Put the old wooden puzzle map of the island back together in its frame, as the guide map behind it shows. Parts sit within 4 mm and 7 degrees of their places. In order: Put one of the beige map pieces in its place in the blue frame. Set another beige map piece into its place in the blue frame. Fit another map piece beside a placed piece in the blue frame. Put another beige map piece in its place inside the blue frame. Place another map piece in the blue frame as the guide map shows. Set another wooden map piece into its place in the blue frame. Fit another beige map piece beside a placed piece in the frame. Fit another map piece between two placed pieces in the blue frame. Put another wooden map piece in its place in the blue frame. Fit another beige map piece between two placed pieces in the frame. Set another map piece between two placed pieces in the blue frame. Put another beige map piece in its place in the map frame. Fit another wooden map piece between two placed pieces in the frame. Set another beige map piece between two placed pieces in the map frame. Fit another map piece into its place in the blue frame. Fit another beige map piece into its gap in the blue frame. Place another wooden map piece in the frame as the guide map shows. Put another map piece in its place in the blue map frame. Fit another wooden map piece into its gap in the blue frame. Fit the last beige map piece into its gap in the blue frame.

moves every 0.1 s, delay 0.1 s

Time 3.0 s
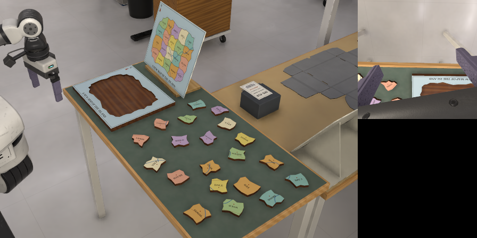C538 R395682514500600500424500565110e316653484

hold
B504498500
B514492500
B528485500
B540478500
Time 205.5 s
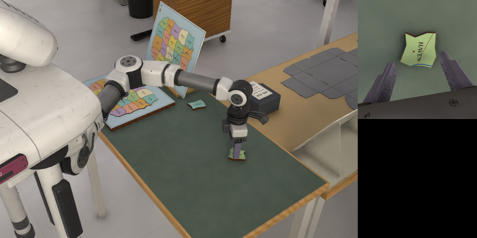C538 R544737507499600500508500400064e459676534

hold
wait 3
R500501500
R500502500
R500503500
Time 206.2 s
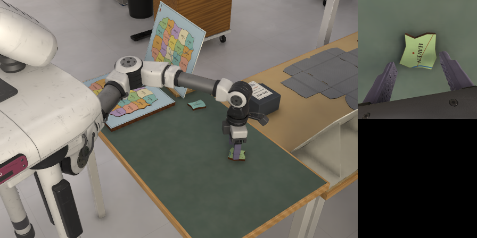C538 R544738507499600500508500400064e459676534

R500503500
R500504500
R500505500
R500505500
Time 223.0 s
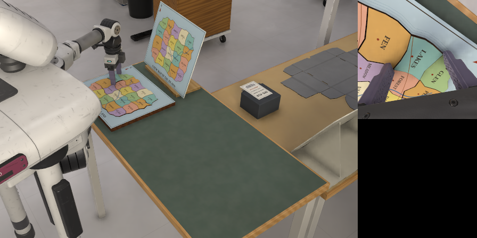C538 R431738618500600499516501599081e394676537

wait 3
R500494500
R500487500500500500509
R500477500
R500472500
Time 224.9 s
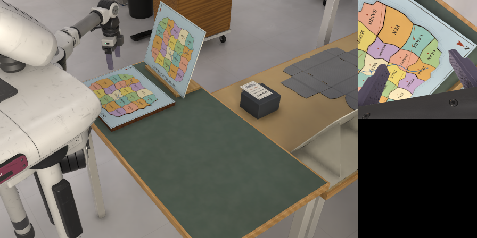C538 R431718618500600499516501599090e396667536

hold
hold
hold
hold
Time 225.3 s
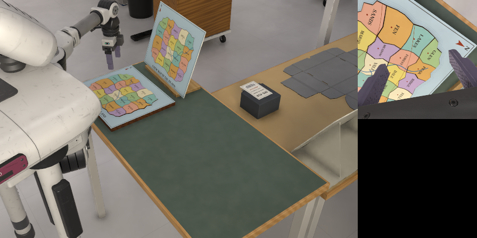C538 R431718618500600498516501599090e396667536

done
